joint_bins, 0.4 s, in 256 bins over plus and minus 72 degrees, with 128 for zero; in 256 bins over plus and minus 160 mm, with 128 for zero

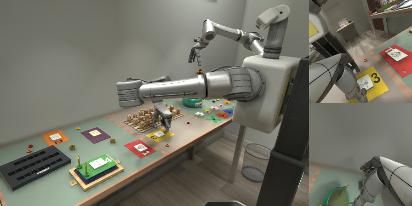R joints 86 77 -60 107 -109 94 -105, 602 -306 317, 0 0 -100, 87 -49 0, 104, tips 9 -10 133, 25 112 135, 7 113 135, -11 113 131. L joints 65 52 -72 117 111 -101 -101, 448 208 35, 1 13 -99, 100 -6 0, 34, tips 14 -16 125, 16 -86 126, 7 -47 80, -11 -43 71. Torso joints 676. Base. Camera -181 966 569, 62 -69 -36, -73 -68 5

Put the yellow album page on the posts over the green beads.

128 128 128 128 128 128 128 255 128 128 128 128 128 128 128 128 128 128 128 128 126 127 127 126 125 129 126 84 128 128 128 128 128 128 128 128 128 128 128 128 128 128 128 128
